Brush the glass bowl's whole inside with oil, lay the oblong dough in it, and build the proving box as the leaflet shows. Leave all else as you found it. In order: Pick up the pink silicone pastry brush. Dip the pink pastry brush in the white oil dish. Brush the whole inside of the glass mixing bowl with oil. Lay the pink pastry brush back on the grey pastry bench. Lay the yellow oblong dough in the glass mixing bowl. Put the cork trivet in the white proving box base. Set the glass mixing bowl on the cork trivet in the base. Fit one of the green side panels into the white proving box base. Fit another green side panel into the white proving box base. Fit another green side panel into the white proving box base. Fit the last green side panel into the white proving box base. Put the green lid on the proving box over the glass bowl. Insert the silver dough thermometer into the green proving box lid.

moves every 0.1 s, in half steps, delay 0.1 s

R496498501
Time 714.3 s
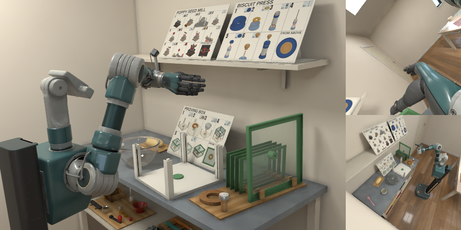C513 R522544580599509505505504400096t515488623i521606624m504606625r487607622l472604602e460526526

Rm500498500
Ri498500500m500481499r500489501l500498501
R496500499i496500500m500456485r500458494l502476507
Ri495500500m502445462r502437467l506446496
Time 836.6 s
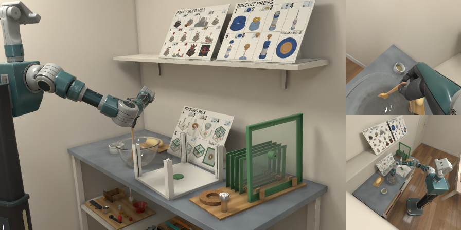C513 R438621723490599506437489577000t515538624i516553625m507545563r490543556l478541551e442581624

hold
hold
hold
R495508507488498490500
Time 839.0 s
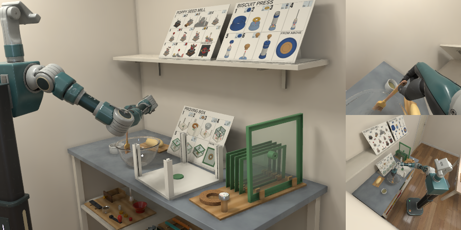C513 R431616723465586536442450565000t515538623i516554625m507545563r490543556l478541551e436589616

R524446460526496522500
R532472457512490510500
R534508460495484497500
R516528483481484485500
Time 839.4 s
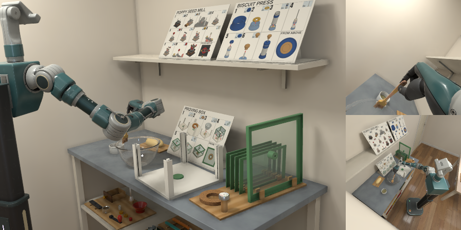C513 R437606715453574549449432553000t515538623i516554625m507545563r490543556l478541551e434591611

R492532511476488475500e522470527
R477528524476492473500
R477522522478494477500
R482518513483494484500
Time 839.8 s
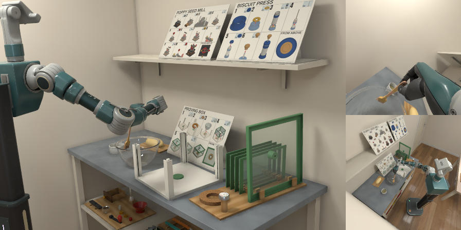C513 R438613715460586533436448557000t515538623i516554625m507545563r490543556l478541551e438586616

R489510508490496489500
R492506503495498495500
hold
R496498499
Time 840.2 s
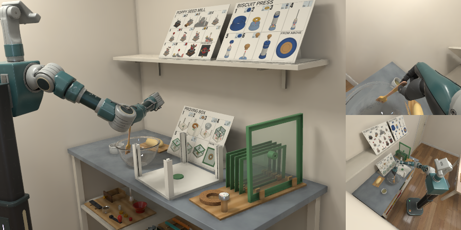C513 R436616716467591524430459559000t515538623i516554625m507545563r490543556l478541551e439585619

hold
hold
hold
hold
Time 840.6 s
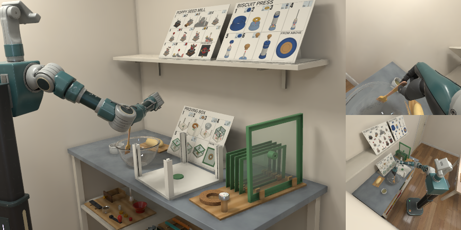C513 R436616716467591524430459559000t515538623i516554625m507545563r490543556l478541551e439585619

hold
hold
R492502503497500494500
R487506508492500489500
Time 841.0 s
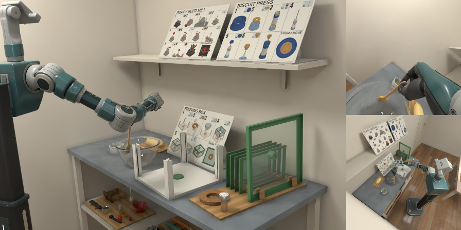C513 R436616716467591524430459559000t515538623i516554625m507545563r490543556l478541551e439585619

R478508517485498484500
R473512522481496479500
R468516529478496473500
R466518529477496469500
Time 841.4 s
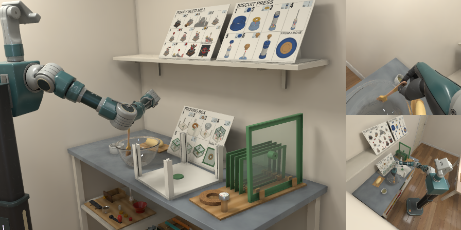C513 R433619719476596515426472561000t515538623i516554625m507545563r490543556l478541551e440584624

R464518532475496467500
R464520530477496469500
R467524521485496482500
R473524510497496496500
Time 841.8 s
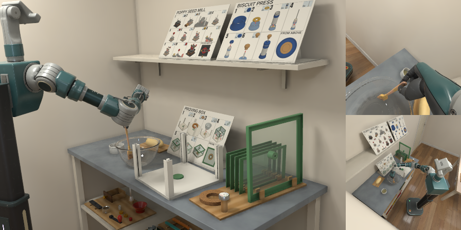C513 R428623725498600497421500561000t515538623i516554625m507545563r490543556l478541551e439582635

R482512499510498513500
R489496492522500525500
R497482482525500531500
R507474477525500533500
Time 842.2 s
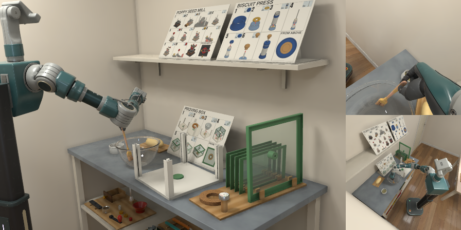C513 R424626727492600502420492560000t515538623i516554625m507545563r490543556l478541551e438585634

R518470471525500533500
R524468468527500532500
R529466465527500532500
R529464463525500533500
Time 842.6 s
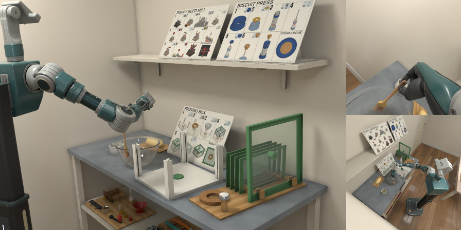C513 R426620722470593520425464555000t515538623i516554625m507545563r490543556l478541551e437587625

R527456464525500533500
R527448466523498531500
R541456461518494526500e505494495
R551472460510490515500
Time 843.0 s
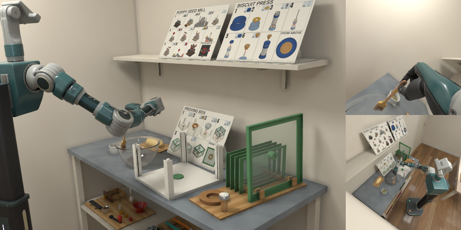C513 R432610715450579536436438546000t515538623i516554625m507545563r490543556l478541551e436590619

R537500474497488496500
R510522497487486480500
R484534515479486469500
R473532522477490465500
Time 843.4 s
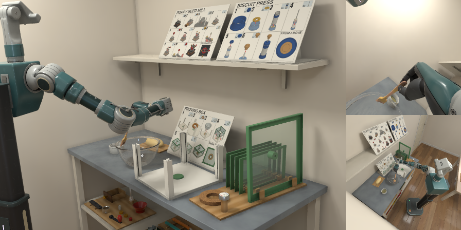C513 R440610710447578532433438541000t515538623i516554625m507545563r490543556l478541551e438586621

R473530522479492465500
R479526521480494465500
R483522523480494465500
R485520522480496465500
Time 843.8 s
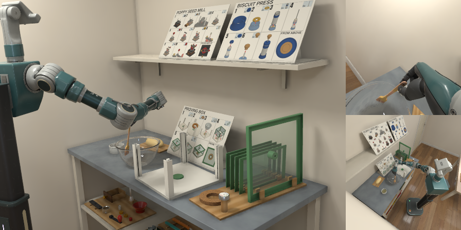C513 R436617714466593515418463544000t515538623i516554625m507545563r490543556l478541551e440584627

R487520522480496465500
R487520522482498462500
R487518522482496462500
R489518522482496464500
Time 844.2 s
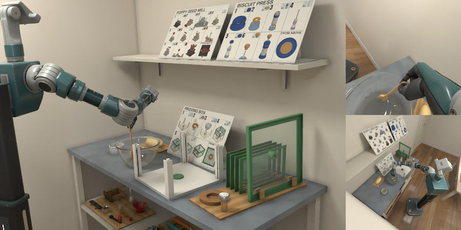C513 R435622719491600501411491545000t515538623i516554625m507545563r490543556l478541551e440581633

R489520520483498466500
R485524519483498470500
R472532514489498481500
R455538511
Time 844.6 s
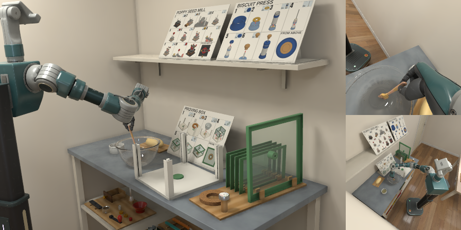C513 R434627723515598488411518542000t515538624i516554625m507545563r490543556l478541551e439580642

R436530508503500504500
R428514505508500513500
R443492496514500524500
R467478485517500532500
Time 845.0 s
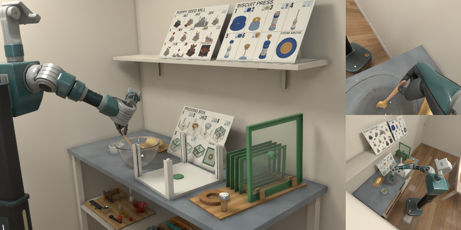C513 R423632725514598488411518542000t515538623i516554625m507545563r490543556l478541551e436585643

R496468476518500536500
R516466471518500538500e512498456
R526464472520500537500
R528466471520500535500
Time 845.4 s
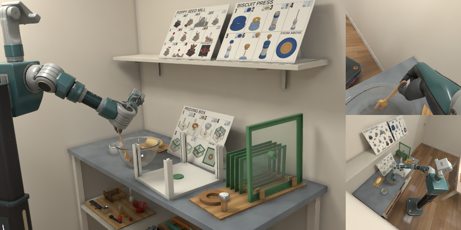C513 R420627722490600500410491542000t515538623i516554625m507545563r490543556l478541551e437586635

R528466471518500536500
R530466471518500538500
R534466469518498538500
R536466468518498536500
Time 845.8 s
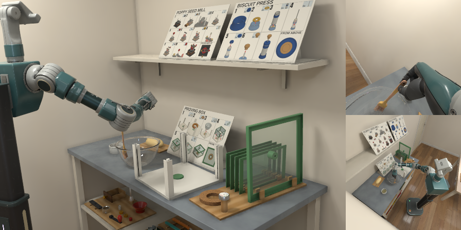C513 R425620717465593514416462539000t515538623i516554625m507545563r490543556l478541551e438587628

R534454471518500536500
R532444471518500536500
R540446472514500528500
R546460473509498521500
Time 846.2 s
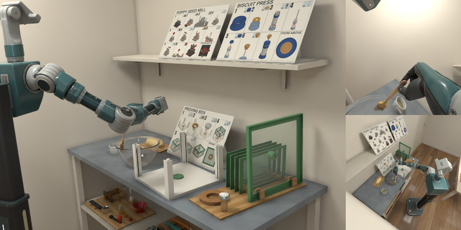C513 R432610711443578526429437532000t515538623i516554625m507545563r490543556l478541551e437588625

R543476479
R532490487501500504500
R517496493500500500500
hold
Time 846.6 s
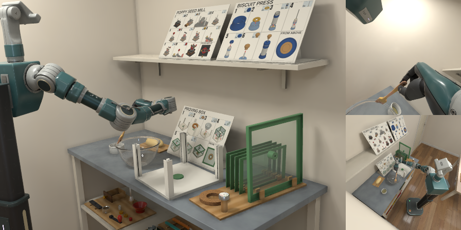C513 R441604707435571529436429529000t515538623i516554625m507545563r490543556l478541551e438586627

hold
hold
hold
hold
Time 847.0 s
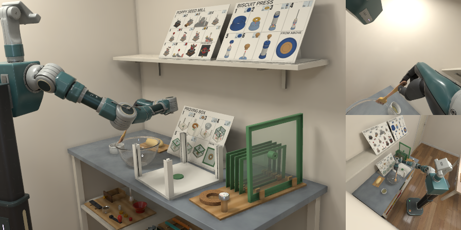C513 R442604707435571529435429529000t515538623i516554625m507545563r490543556l478541551e439585628

hold
hold
hold
hold
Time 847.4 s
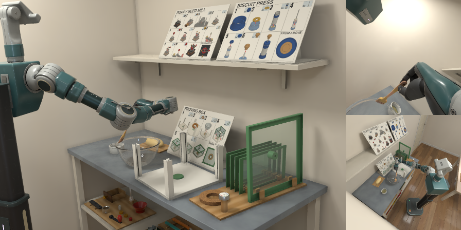C513 R442604707435571529435429529000t515538623i516554625m507545563r490543556l478541551e439585628

hold
hold
hold
R496484499
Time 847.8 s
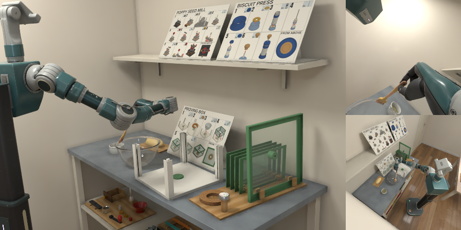C513 R442604707435571529435429529000t515538623i516554625m507545563r490543556l478541551e439585628

R494468501e508486497
R488452512500504500500
R478446528498508498500
R460462555496514499500
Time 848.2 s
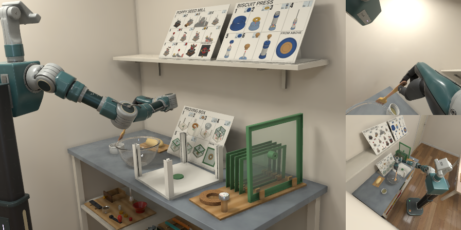C513 R442598708436571529436429529000t515538623i516554625m507545563r490543556l478541551e440583627

R445484579495520497500
R437498592493522493500
R437500594492522489500
R437504594492522485500e493502535
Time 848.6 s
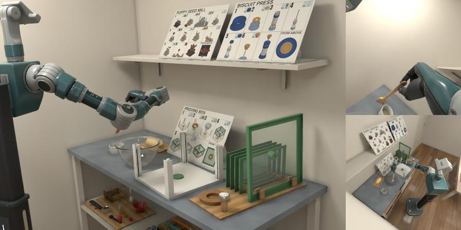C513 R433594723442574533437433540000t515538623i516554625m507545563r490543556l478541551e438585631

R437506592491522481500
R437506592489524479500
R435508595489524479500
R435512595489524481500
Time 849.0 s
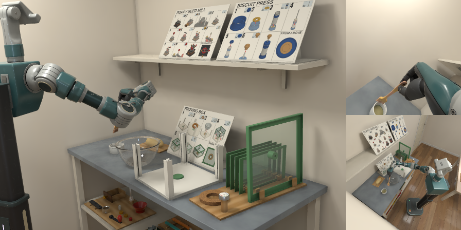C513 R421596742456583535437444554000t515538623i516554625m507545563r490543556l478541551e437585639

R440520588489524481500
R457540563492518487500
R475556534495510493500
R490556512
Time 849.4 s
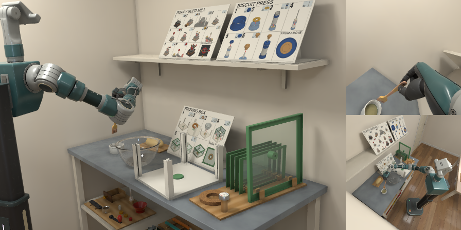C513 R411601760472590533440456567000t515538623i516554625m507545563r490543556l478541551e433585651

R496540501500502498500
R498520498
R496506499
hold
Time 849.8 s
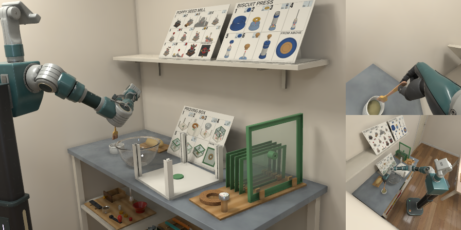C513 R410610762474591533441458569000t515538623i516554625m507545563r490543556l478541551e431588651

hold
R498512498
R498528500
R498542502
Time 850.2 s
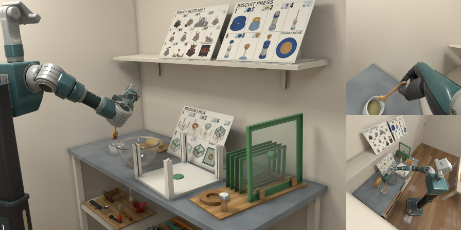C513 R410611762474591533441458569000t515538623i516554625m507545563r490543556l478541551e430588651

R498548502
R498550500
R498546498
R498538498
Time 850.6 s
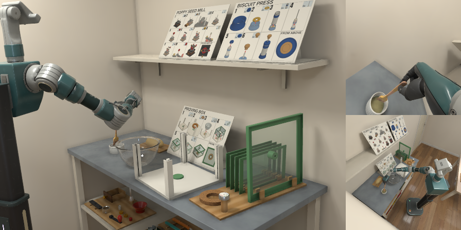C513 R410620762473591533441458569000t515538623i516554625m507545563r490543556l478541551e427592652

R498530498
R496516499
hold
hold
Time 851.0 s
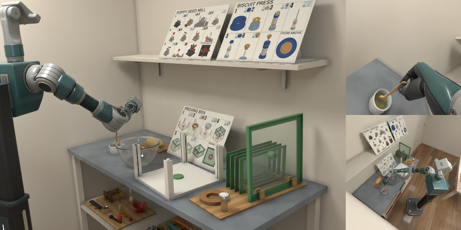C513 R410627762473591533441458569000t515538623i516554625m507545563r490543556l478541551e425594652

hold
hold
R498498498
R500498498
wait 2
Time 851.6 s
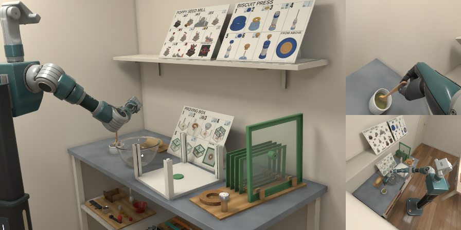C513 R411627762474591533441458569000t515538623i516554625m507545563r490543556l478541551e425594652

hold
R498482498e508488501
R498464498
R498448498
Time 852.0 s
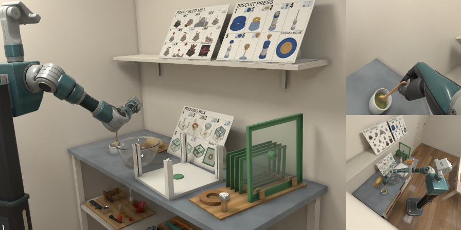C513 R411626762474591533441458569000t515538623i516554625m507545563r490543556l478541551e426593652

R495440497
R496428499
R496422499502502500500
R501424492510508499500
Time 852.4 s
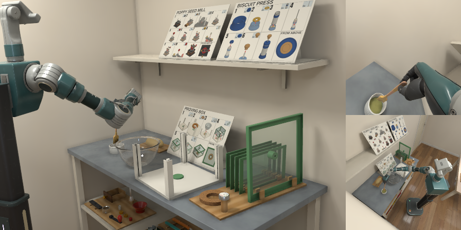C513 R411614762474591533441458569000t515538623i516554625m507545563r490543556l478541551e430589652

R504432483518516497500
R507450477524522496500
R507464477528526496500
R507474479528526496500e511510436
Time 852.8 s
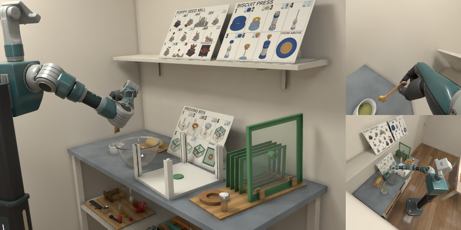C513 R412600760479587545447452570000t515538623i516554625m507545563r490543556l478541551e434588644

R507476479528526496500e507510440
R509474478528526496500
R508472474528528496500
R515466463524530496500
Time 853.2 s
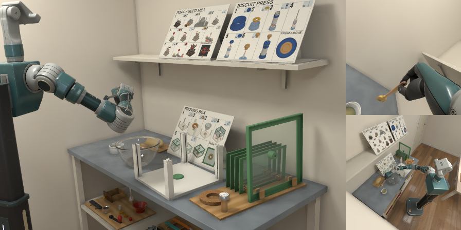C513 R415595757493577564458439568000t515538623i516554625m507545563r490543556l478541551e435590631

R523462448516534496500
R536456432502534500500e466538447
R547456422488534504500
R552458417477530506500
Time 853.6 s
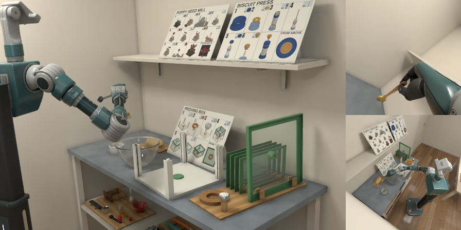C513 R421587747510569572472433569000t515538623i516554625m507545563r490543556l478541551e430597620

R553462419471526506500
R551464420467522507500
R549468420465518509500
R548480418466512513500
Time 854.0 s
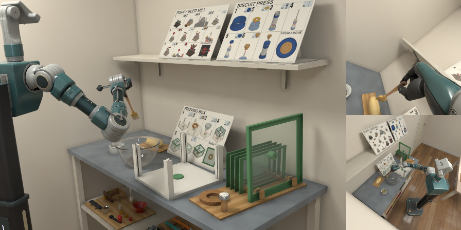C513 R432579730518581556490445583000t515538623i516554625m507545563r490543556l478541551e433592611

R546498418464504518500e528440447
R541520421469494521500e510462448
R532538430473484522500e497484452
R522562446479482521500
